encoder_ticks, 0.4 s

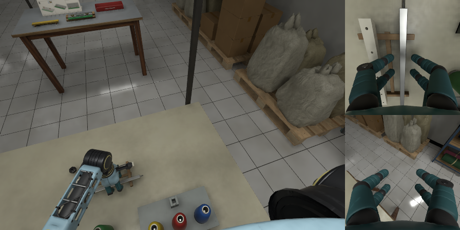R joints -30 7 84 141 42 -85 93, 181 -612 394, 46 -59 -66, -79 -62 0, 55, tips 19 -36 131, 19 36 131, -19 36 131, -19 -36 131. L joints 14 10 -35 78 17 -85 30, 421 120 43, 0 0 -100, -100 2 0, 34, tips 19 25 131, 19 -25 131, -19 -25 131, -19 25 131. Torso joints 907. Base. Camera 123 -28 782, 59 -22 -78, -35 -94 0
1703,2122,3004,3656,2529,1075,3109,55,19,-36,131,19,36,131,-19,36,131,-19,-36,131,2211,2165,1652,2941,2237,1080,2390,34,19,25,131,19,-25,131,-19,-25,131,-19,25,131,907,0,0,2048

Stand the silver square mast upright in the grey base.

1703,2122,3004,3656,2529,1076,3109,56,19,-36,131,19,36,131,-19,36,131,-19,-36,131,2212,2156,1645,2899,2227,1122,2389,34,19,25,131,19,-25,131,-19,-25,132,-19,25,131,908,0,0,2048
